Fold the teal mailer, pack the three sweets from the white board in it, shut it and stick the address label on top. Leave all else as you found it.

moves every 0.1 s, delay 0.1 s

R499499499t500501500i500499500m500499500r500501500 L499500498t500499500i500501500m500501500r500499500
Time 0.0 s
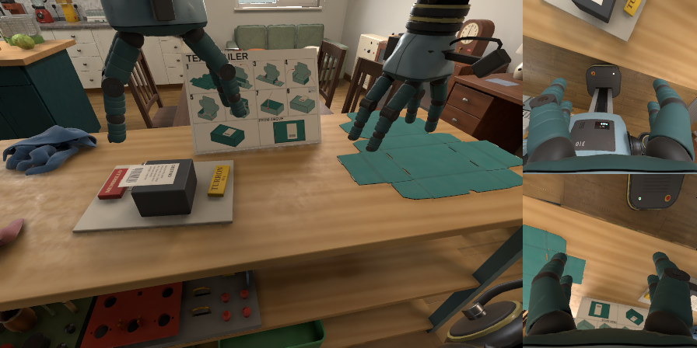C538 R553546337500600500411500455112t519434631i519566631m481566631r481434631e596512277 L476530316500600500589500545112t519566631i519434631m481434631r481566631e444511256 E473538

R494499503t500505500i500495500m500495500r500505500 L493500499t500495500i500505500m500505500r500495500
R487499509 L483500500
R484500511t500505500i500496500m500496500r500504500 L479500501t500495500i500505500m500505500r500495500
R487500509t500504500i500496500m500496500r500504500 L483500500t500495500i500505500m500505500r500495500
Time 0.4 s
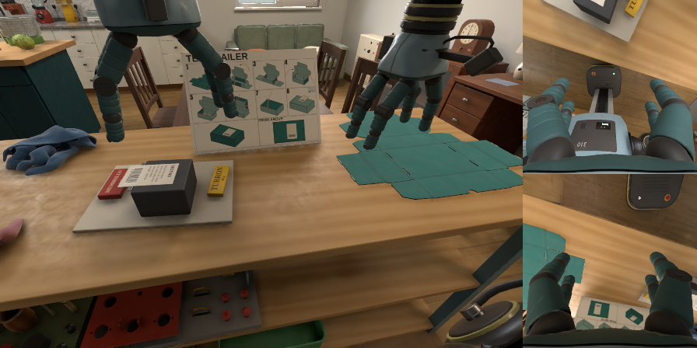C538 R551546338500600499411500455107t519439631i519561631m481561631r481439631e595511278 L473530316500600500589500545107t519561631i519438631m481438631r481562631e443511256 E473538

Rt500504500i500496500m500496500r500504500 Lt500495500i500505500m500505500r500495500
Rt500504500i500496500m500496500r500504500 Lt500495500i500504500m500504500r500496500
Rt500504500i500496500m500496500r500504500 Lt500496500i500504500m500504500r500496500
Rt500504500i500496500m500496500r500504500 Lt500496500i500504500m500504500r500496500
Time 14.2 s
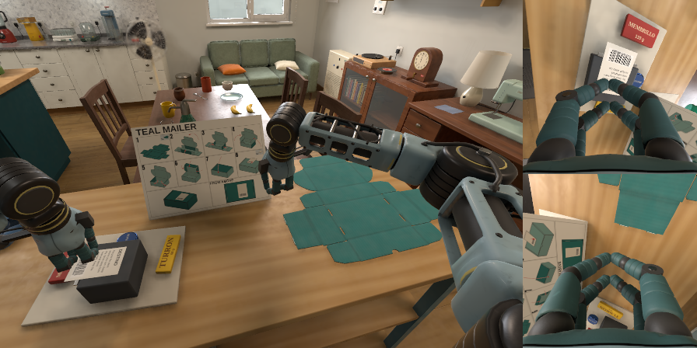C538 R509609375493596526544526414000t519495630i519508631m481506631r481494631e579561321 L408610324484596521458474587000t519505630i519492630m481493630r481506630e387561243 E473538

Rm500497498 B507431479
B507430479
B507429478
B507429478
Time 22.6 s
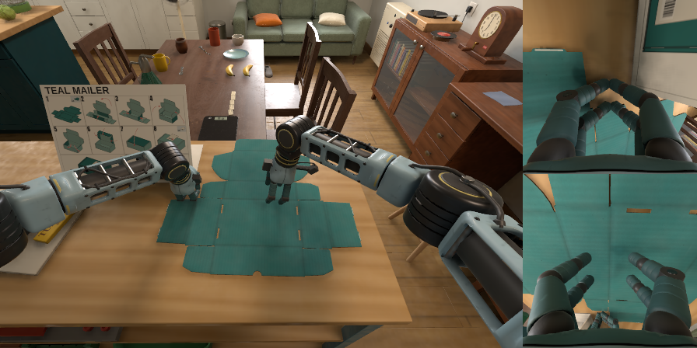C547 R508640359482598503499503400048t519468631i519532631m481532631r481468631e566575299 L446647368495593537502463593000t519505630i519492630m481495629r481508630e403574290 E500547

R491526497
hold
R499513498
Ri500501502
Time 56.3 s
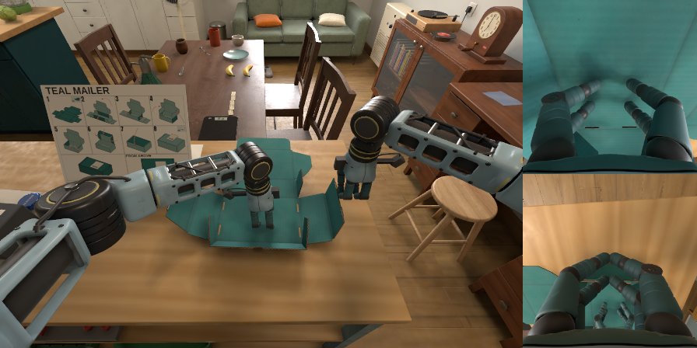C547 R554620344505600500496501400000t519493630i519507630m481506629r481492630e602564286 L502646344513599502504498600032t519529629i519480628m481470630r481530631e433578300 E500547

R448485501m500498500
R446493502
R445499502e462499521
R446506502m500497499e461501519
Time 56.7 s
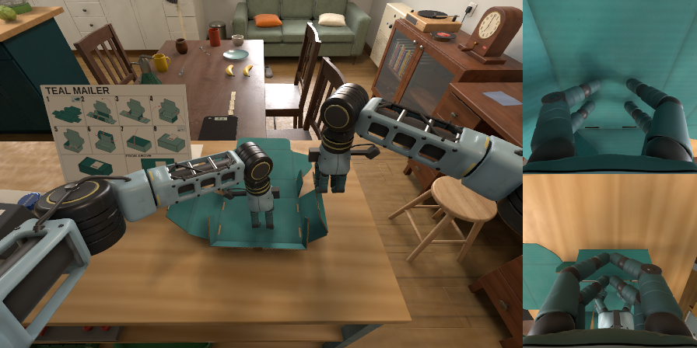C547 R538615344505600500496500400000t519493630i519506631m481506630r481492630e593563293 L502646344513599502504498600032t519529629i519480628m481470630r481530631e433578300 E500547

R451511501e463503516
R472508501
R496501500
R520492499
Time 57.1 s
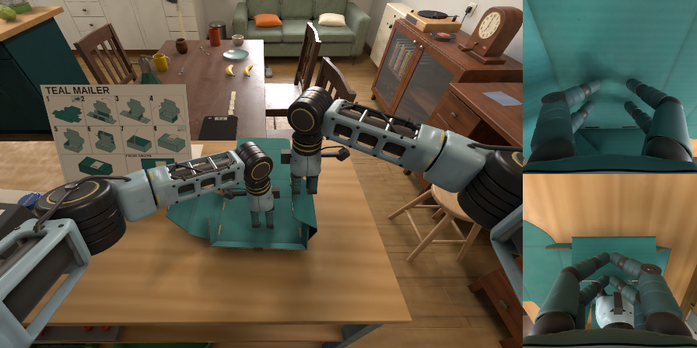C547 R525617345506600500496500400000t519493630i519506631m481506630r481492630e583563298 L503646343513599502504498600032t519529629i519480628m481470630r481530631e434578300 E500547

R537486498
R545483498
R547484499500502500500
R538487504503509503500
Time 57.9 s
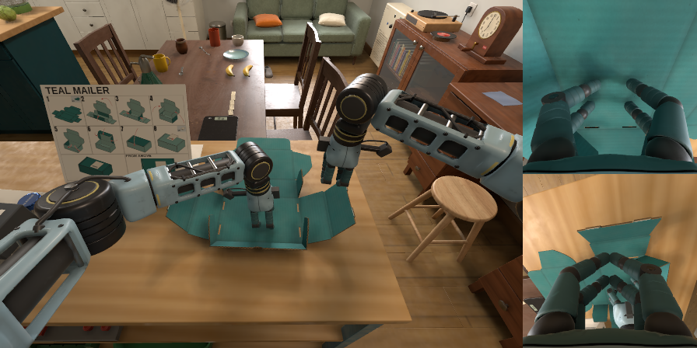C547 R543610347498600508476507403000t519493630i519506631m481506630r481492630e597562290 L502646344513599502504498600032t519529629i519480628m481470630r481530631e433578300 E500547

R485502525520545519500m500497499r500504499e509508492
R483502526520546519500e506509494
R482502526521547520500
R481502526521547520500
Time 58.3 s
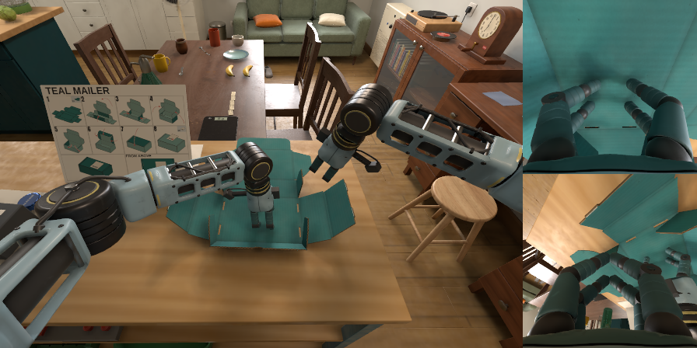C547 R539611356490594531432517428000t519493630i519506631m481506630r481493630e600564288 L502647344513599502504498600032t519529629i519480628m481470630r481530631e433578300 E500547

R481502526521547520500
R481502526521546520500
R481503527520545519500
R484512533517537516500
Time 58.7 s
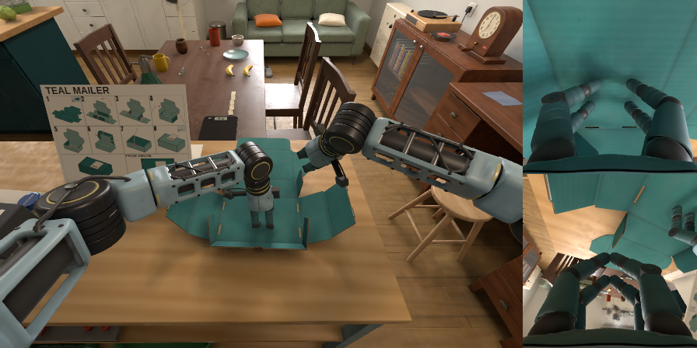C547 R533611366495582558403509479000t519493630i519506631m481506630r481493630e597570289 L502646344513599502504498600032t519529629i519480628m481470630r481530631e433578300 E500547

R489522541513527511500
R494533550508516506500
R498538552
R500531540
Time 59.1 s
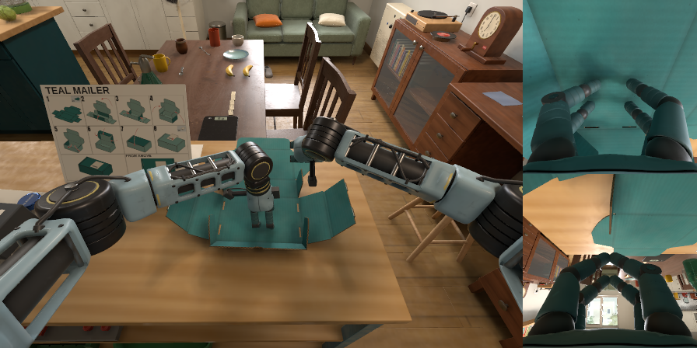C547 R531618378503575566400501503000t519493630i519506631m481506630r481493630e590574292 L503646344513599502504498600032t519529629i519480628m481470630r481530631e434578300 E500547

R500519523
hold
hold
hold
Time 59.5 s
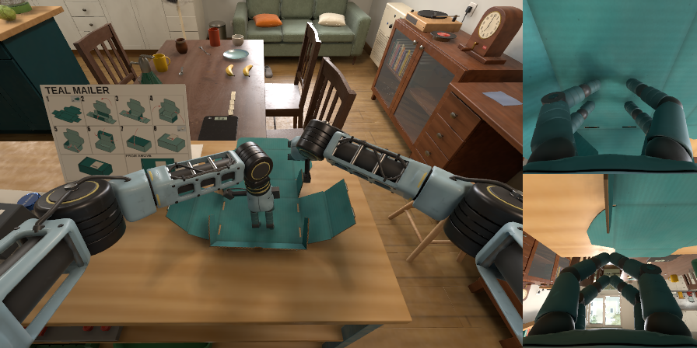C547 R531624386503575567400500505000t519493630i519506631m481506630r481493630e583577295 L503646343513599502504498600032t519529629i519480628m481470630r481530631e434578300 E500547

hold
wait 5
R499514501 L499510498
R499527502 L499511498
R499535499
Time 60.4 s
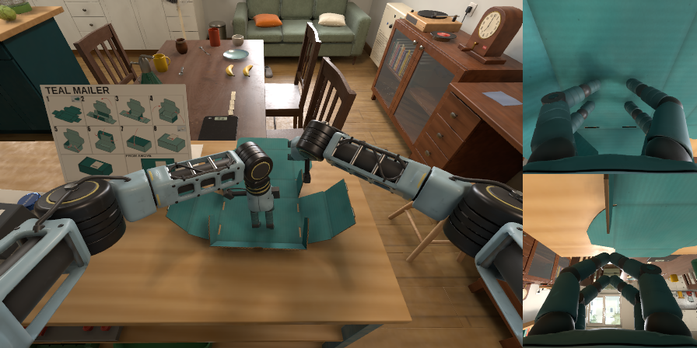C547 R531624386503574567400500505000t519493630i519506631m481506630r481493630e582577295 L503646343513599502504498600032t519529629i519480628m481470630r481530631e434578300 E500547

R499532496 L499512498
R499520490
R499509485
R499496481e513497496
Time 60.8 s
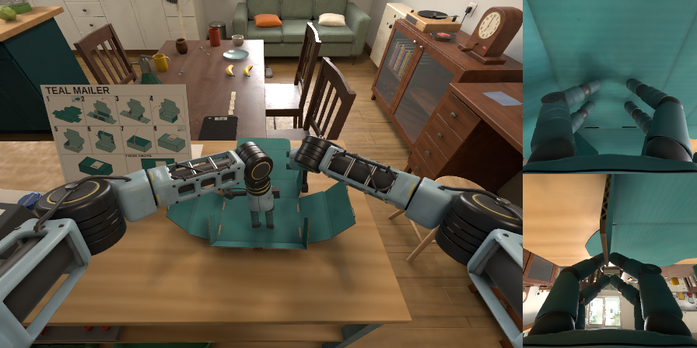C547 R531634384503574567400500505000t519493630i519506631m481506630r481493630e582582293 L503646344513599502504498600032t519529629i519480628m481470630r481530631e434578300 E500547

R499488478499500501500
R499484474t500512494i500482490m500482491r500518491
R498484471498500500500t501524485i500467475m500467477r500532477
R497485469498500500500t501532476i500457460m500460463r500540464
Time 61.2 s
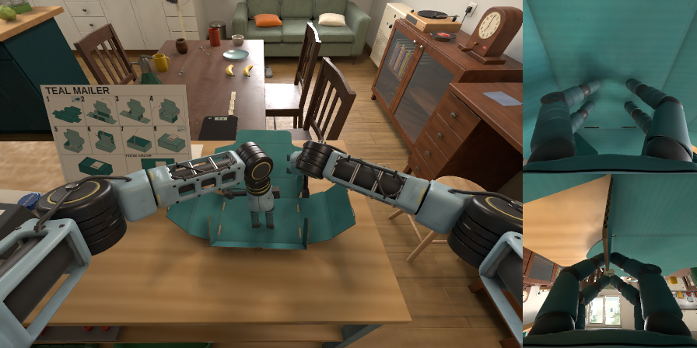C547 R530631378503574567400500505000t518493631i519507631m481505630r481494630e587580291 L503647344513599502504498600032t519528629i519480628m481470630r481530631e434578300 E500547

R497489467497500500500t501531477i500458461m500461464
R497493466i500458461
R497498465497500500500t500530479
R497501466497500500500i500457461
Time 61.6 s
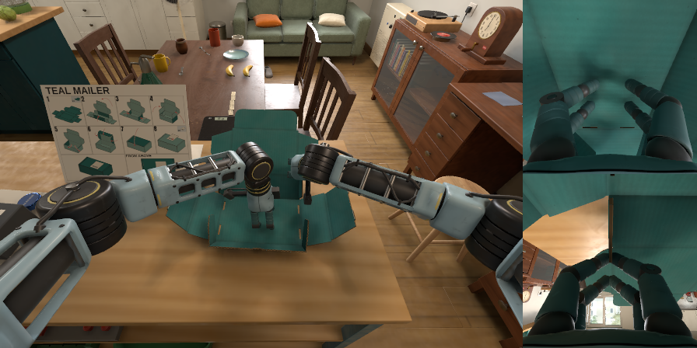C547 R530628370503575566400500505000t519494630i519506631m481504629r481495630e590579290 L503647343513599501504498600033t519526629i519477628m481470630r481530631e434579300 E500547

R496505467 L498511500
R497511469 L498508500
R498514473 L498502500t500498501i500505501m500510499r500490499
R499515481497500500500 L498490501t500487498i500520496m500526493r500474493
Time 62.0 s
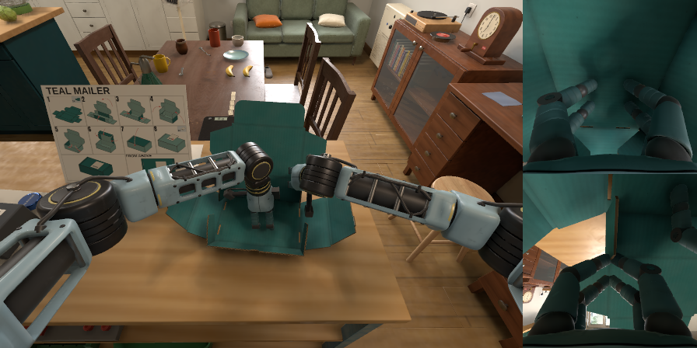C547 R529627360503575566400499505000t517495629i519507631m481504629r481495630e594581287 L503647344513599501505499600034t519526629i519476628m481470630r481530631e434579300 E500547

R500514490497500499500 L497475501499498499500t500475492i500535485m500541482r500459482
R500512496 L494461500498490500500t500469485i500542473m500544472r500456472
L488454497498480501500t500475487i500533477m500532477r500467477
L482459494496469502500t500506506i500489509m500492507r500508507e478481502
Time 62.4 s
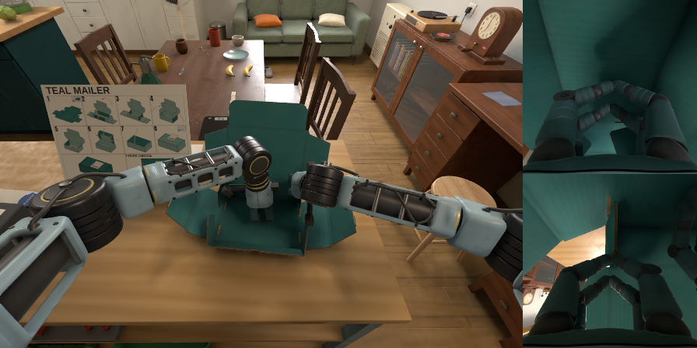C547 R529628356503576565400499505000t517496628i519507631m481504629r481495630e595581286 L502641343513599500502499600000t519509625i519499622m481495624r481505624e432577301 E500547

L483471496497472502500
Lt500504505i500490508m500494506r500506506
Lt500499502i500497504m500499503r500501503
L499499500499497501500t500496500i500502501m500502501r500497501
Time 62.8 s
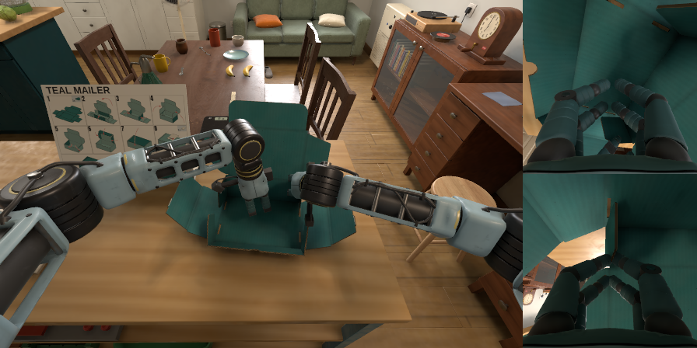C547 R529628356503576564400499505000t517496628i519507631m481504629r481495630e595581287 L497630342512599501475502597007t519514631i519491630m481489630r481511630e426572301 E500547

L500500500t500494500i500504500m500504500r500495500
Lt500495500i500505500m500505500r500495500
Lt500495500m500505500r500496500
R500500501500500500500 Lt500494498i500507497m500508497r500492497
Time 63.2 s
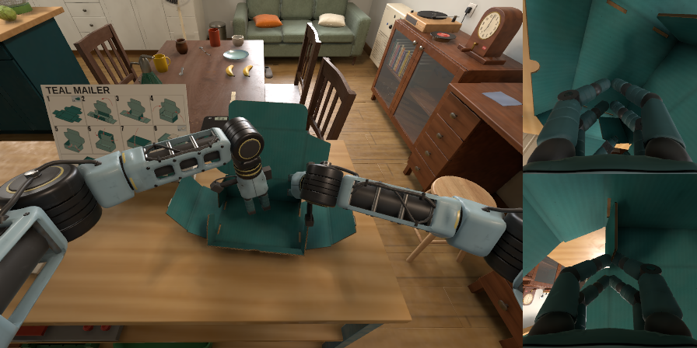C547 R529628356503577564400499505000t517496628i519507631m481504629r481495630e595581286 L497630342511599501472502596000t519509631i519493631m481492631r481507631e426571301 E500547

Lt500481490i500526484m500526484r500473483
Lt500472480i500539467m500539467r500460466
Lt500469477i500542461m500542461r500457460
R500502497 Lt500472478i500540461m500540462r500459461
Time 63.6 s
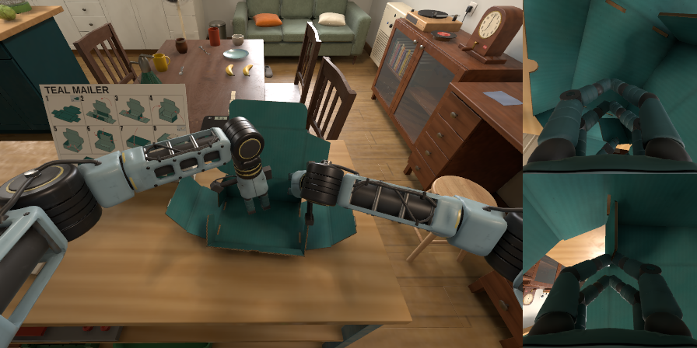C547 R529627355503576565400499505000t518496629i519507631m481504629r481495630e595580285 L497630341511599501472502596000t519505630i519495630m481495630r481504630e426571300 E500547

L499499498500499500500t500474480i500539463m500538464r500461463
R499507496499500499500 L489490496499484501500t500479485i500533472m500532473r500467472
R499513495498500499500 L476478492496462503500t500485490i500525481m500525482r500474481
R499515495 L466470489495447504500t500491494i500517489m500516489r500483488
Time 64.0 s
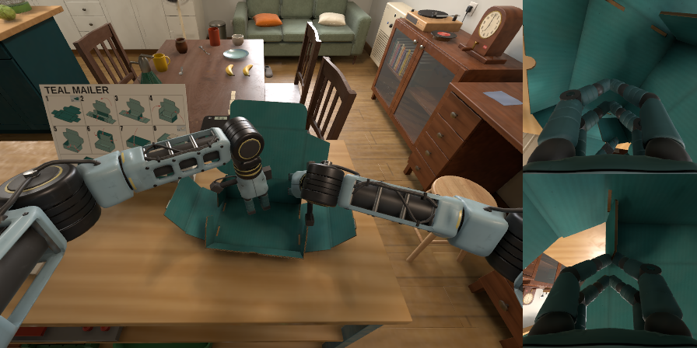C547 R529627355503576565400499505000t518496629i519507631m481504629r481495630e595580285 L496629341510599501469503595000t519505629i519496630m481495630r481504630e425571300 E500547

L461471487495443505500t500497498i500507496m500507495r500492495
L459480486496444505500t500502501i500499500m500499499r500501499
L456490485496446504500i500498500e464495486
L453497483497447504500t500505502i500495502m500495502r500505502
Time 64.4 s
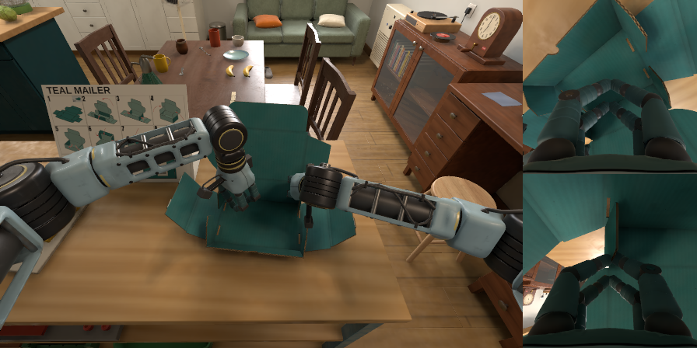C547 R528628355503577564400499505000t517496628i519508631m481504629r481495630e595581287 L484620338505600502419503559000t519508630i519494630m481492629r481506630e414569298 E500547

L451499481497448504500t500503501
L460500484498459504500t500501500i500498501m500497501r500502501
L475500490498474503500t500499500i500501500m500500501r500499500
Li500502500r500498500
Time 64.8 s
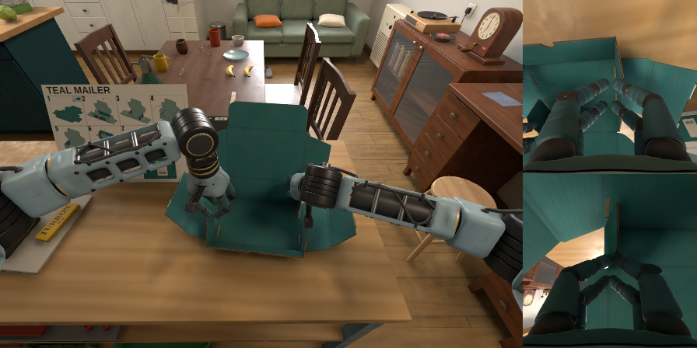C547 R528628355503577564400499505000t517496628i519508631m481504629r481495630e595581287 L471620333502600501401501516003t519511631i519491631m481489631r481509631e405568294 E500547

Lt500498500i500503500m500502500r500497500
Lt500494497i500511494m500511494r500489494
Lt500501500i500499500m500500499r500501500
Lt500498501i500500501m500502501r500500501
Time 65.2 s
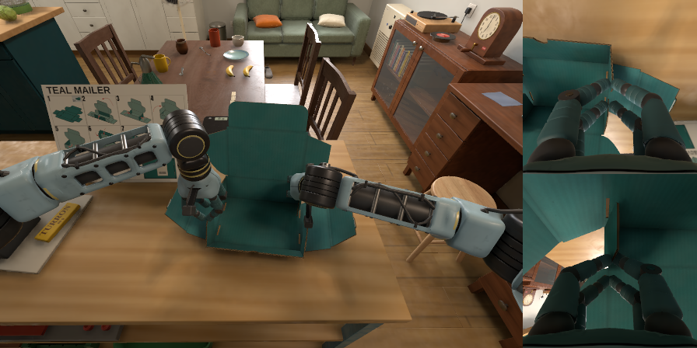C547 R528628355503577564400499505000t517496628i519508631m481504629r481495630e595581287 L468620332500600500400500505000t519508630i519494630m481491630r481506630e403568292 E500547

Lt500499501m500500501
Lt500497501i500501501m500502501
L503501502t500498499i500504498m500503499r500496498
L503501503t500485491i500523486m500522487r500477486
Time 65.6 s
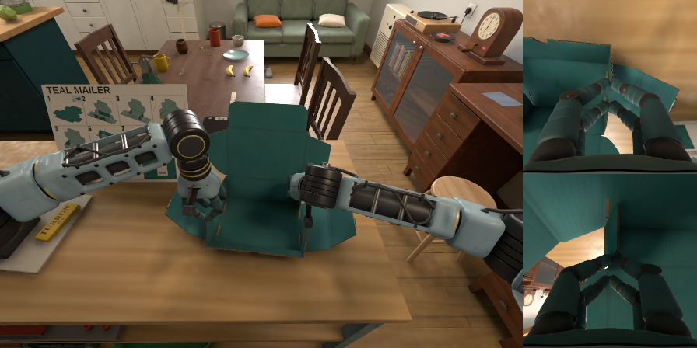C547 R528628355503577564400499505000t517496628i519508631m481504629r481495630e595581287 L468620331500600500400500505000t519508631i519493632m481492631r481506631e403568292 E500547

Lt500474482i500538470m500537471r500462470
L502501502t500479487i500531478m500531479r500469478
Lt500487493i500522486m500522487r500479486
Lt500494497i500513493m500512493r500488493
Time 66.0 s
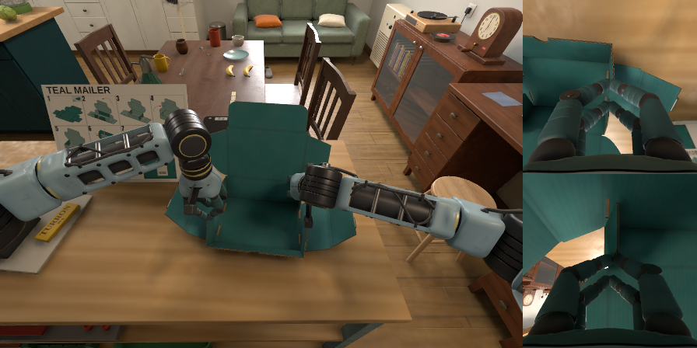C547 R528628355503577564400499505000t517496628i519508631m481504629r481495630e595581287 L469620332500600500400500505000t519506630i519495630m481493630r481504630e404568293 E500547

Lt500501500i500503498m500502498r500498498
Lt500501500i500501499m500501499r500499499
R503512499499501499500 Lm500501499r500499499
R504513494499505499500
R504514489500507499500
R504516486500507499500
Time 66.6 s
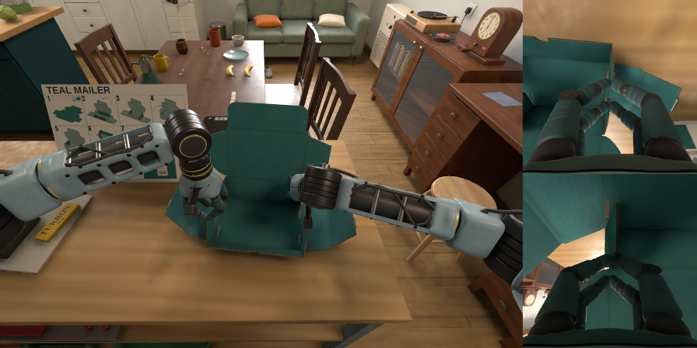C547 R529628353505577564400499508000t517497628i519508631m481504629r481495630e595582286 L469620332500600500400500505000t519508630i519494630m481492630r481506630e404568293 E500547

R503517486
R502518486499503499500 Li500503499
R502517489498501499500
hold
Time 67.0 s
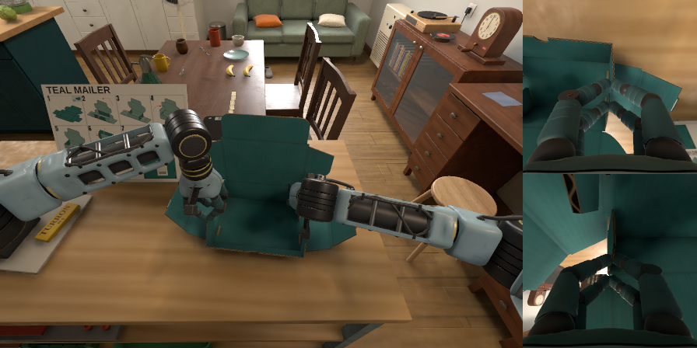C547 R528631348507577564401499512000t518496628i519508631m481504629r481495630e595584285 L469620332500600500400500505000t519508630i519494630m481492630r481506630e404568293 E500547

Lm500503499
Lr500497499
hold
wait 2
Lt500498500
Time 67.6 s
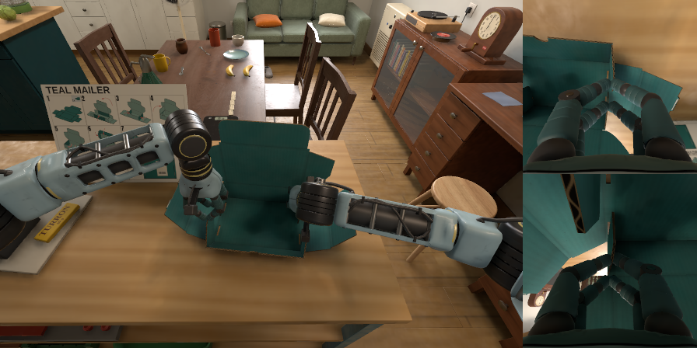C547 R528631348507577563401499512000t517496628i519508631m481504629r481495630e595584285 L469620332500600500400500505000t519507630i519494631m481492630r481505630e404568292 E500547

hold
L501500499i500503499
Lt500498499
hold
Li500504498
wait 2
L498511500500504500500
L496520502500508500500
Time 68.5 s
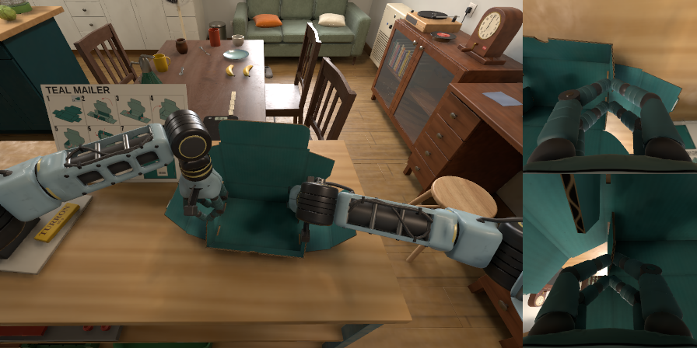C547 R528631348507577563401499512000t517496628i519508631m481504629r481495630e595584285 L469620331500600500400500505000t519507630i519494630m481492630r481505630e404569292 E500547

L497523511498508500500m500504499r500497499
L501519521497505500500
L505516528496502500500
L507515531495501501500
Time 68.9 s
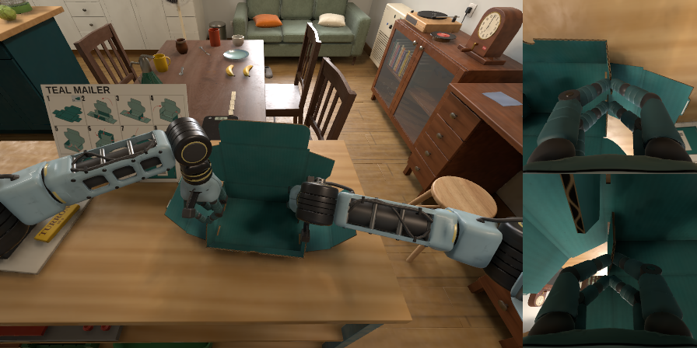C547 R529631348507577563401499512000t517496628i519508631m481504629r481495630e596584285 L468626335500600498401500512000t519507630i519495630m481492630r481506630e407571293 E500547

L506516527t500496499i500506498m500507497r500493497
L505516522497500501500r500492497
L505515515499500500500
L504515510t500496499m500507497
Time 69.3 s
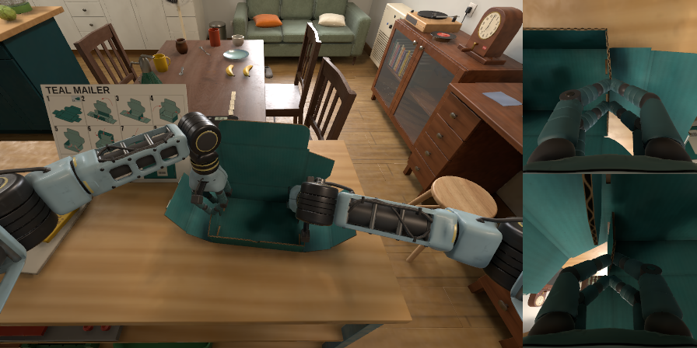C547 R528631348507577563401499512000t517497628i519508631m481504629r481495630e595584285 L469630342499600493401500513000t518506630i519497629m481493630r481505630e412572296 E500547

L502515505
L500515502i500505498
R502510499 L499515500i500506498m500506499r500493498
hold
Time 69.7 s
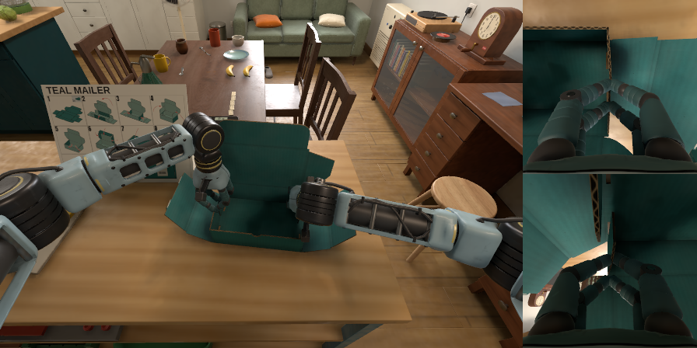C547 R528631348507577564401499512000t517497628i519508632m481504629r481495630e595584285 L470632346500600493401501513000t518506630i519497629m481495629r481503629e415573298 E500547

hold
hold
R500501502500500500500
hold
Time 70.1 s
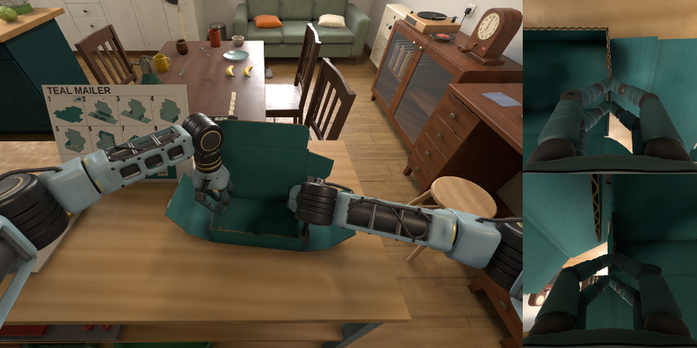C547 R528631349507577564401499512000t517497628i519508632m481504629r481495630e595584286 L470632346500600494401501513000t518506630i519497630m481495630r481503630e415573298 E500547

hold
hold
R500501502500500500500
hold
Lt501497499i500505498m500505499r500494498
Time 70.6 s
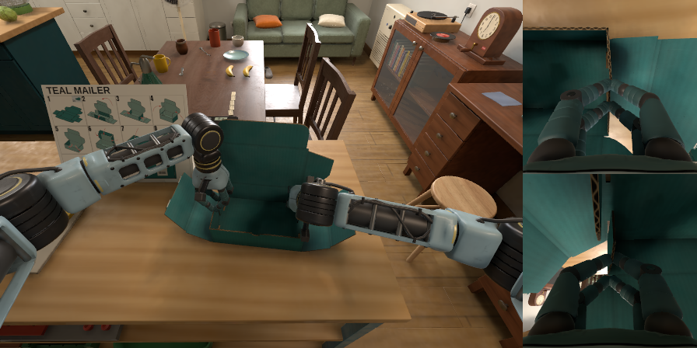C547 R528631349507576565401498512000t518497628i519508632m481504629r481495630e595584285 L470632346500600494401500513000t518506630i519497630m481494630r481503630e414573298 E500547

Rm500463465r500538465 Lm500505498r500495498
Ri500455459r500537465 Lt501498499i500504498m500504498
Rt500515492i500473484m500480486r500520486 Lt501497499m500505498
Rt500499500i500501500m500503500r500496500 Li500504498
Rt500497500i500503500m500506500r500494500 L499514500i500505498r500494498
Rt500495500i500505500m500509501r500492501 Lm500506498
Rt500488501i500511499m500515501r500487501 Lt500496499
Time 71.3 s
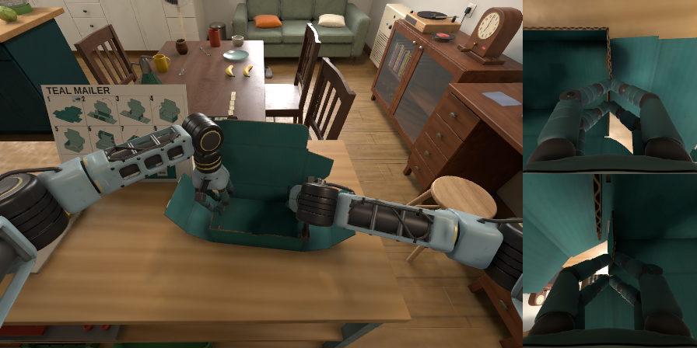C547 R528631348507576565401498512001t518494628i519511632m481507629r481490629e595584285 L470632346500600494401501513000t518506630i519497629m481494629r481504630e414573298 E500547

Rt500474502i500523498m500525501r500477501
Rt501476502i500521499m500524501r500478501
R499501501
Ri500506500m500508500
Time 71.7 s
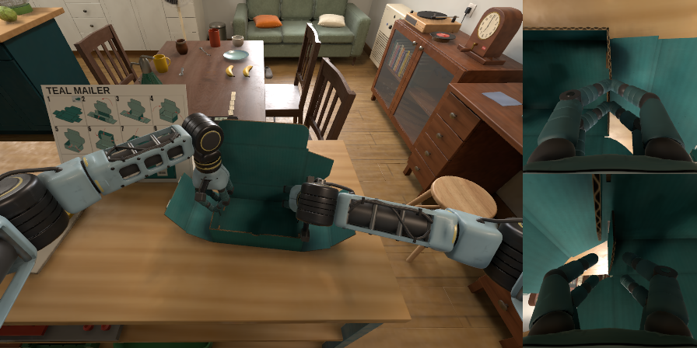C547 R528631349507576565401498512040t518473630i519529631m481528631r481472631e595584285 L470632346500600494401501513000t518506630i519497629m481494629r481504630e414573298 E500547

Rr500497500
R499498499498500499500
R500493495497500498500
R500479491m500499500r500501500
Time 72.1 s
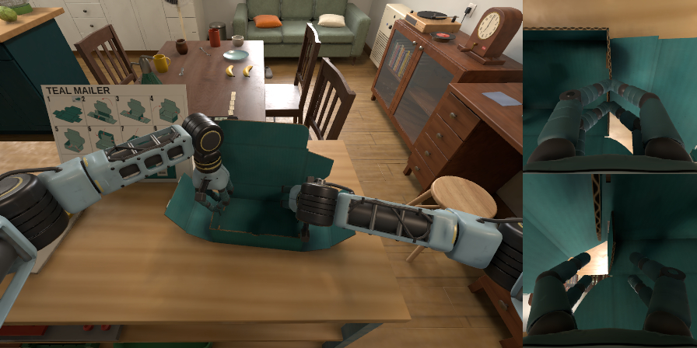C547 R528631348507577564401499512052t519467631i519534631m481535631r481465631e595584286 L470632346500600494401501513000t518506630i519497629m481494629r481504630e414573298 E500547

R499460488
R506455487491501500500
R517465487478501502500
R529482488463501503500
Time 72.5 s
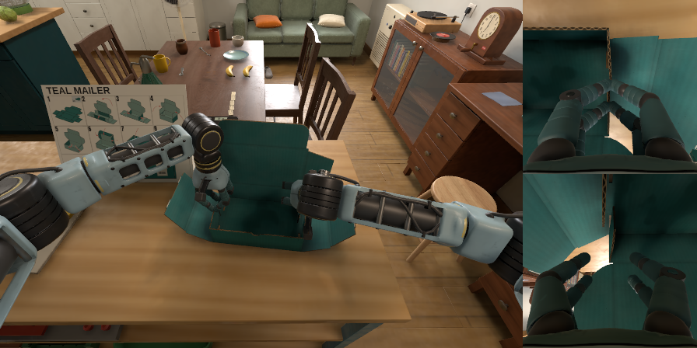C547 R529620344508580560401500513052t519467631i519534631m481535631r481465631e597579286 L470632346500600494401501513000t518506630i519497629m481494629r481504630e414573298 E500547

R536495489453500505500
R542499490453500506500
R547498490459500507500
R556496491471500507500
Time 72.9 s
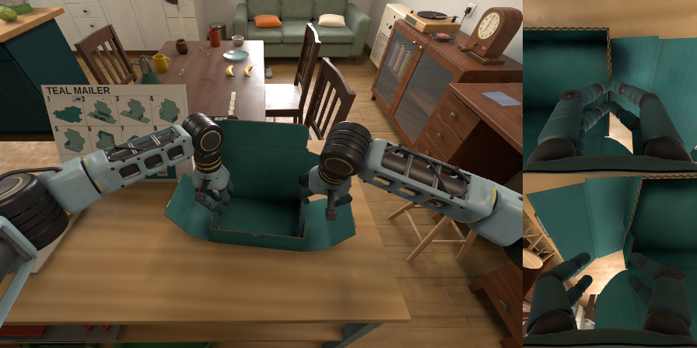C547 R538618340505597526401501513052t519467631i519534631m481535631r481465631e599576286 L470632346500600494401501513000t518506630i519497629m481494629r481504630e414573298 E500547

R565494491483500507500
R572498491492500510500
R575505491498500514500
R565520493501500518500
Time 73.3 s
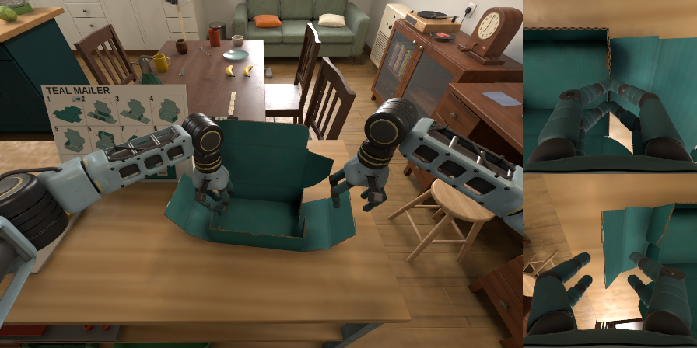C547 R559617335494600501401494513052t519467631i519534631m481535631r481465631e612573274 L470632346500600494401501513000t518506630i519497629m481494629r481504630e414573298 E500547

R546540496502500522500
R519549499503500520500e516503469
R492546503502500516500e503509489
R471531505502501510500
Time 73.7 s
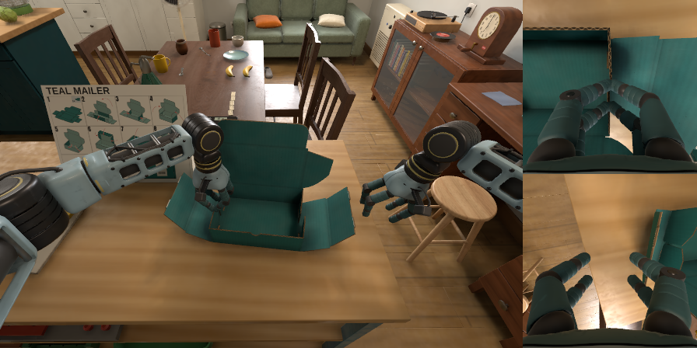C547 R572628334473596503405472512052t519467631i519534631m481534631r481466631e618573263 L470632346500600494401500513000t518506630i519497629m481494629r481504630e414573298 E500547

R456515507
R450499507
R449488507
R451480507
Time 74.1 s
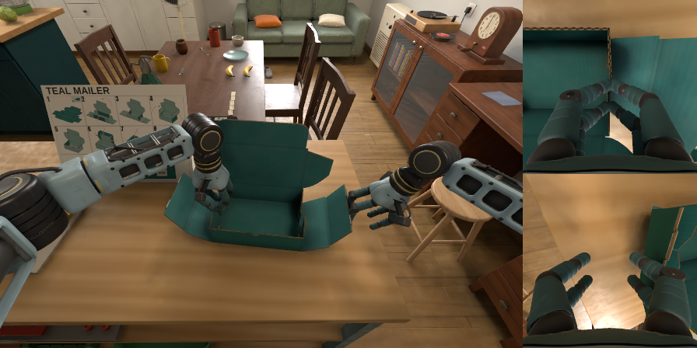C547 R560632335466594504407466513052t519467631i519534631m481534631r481466631e614576267 L470632346500600494401501513000t518506630i519497629m481494629r481504630e414573298 E500547

R452475507
R452475507
R451477507
R450484507
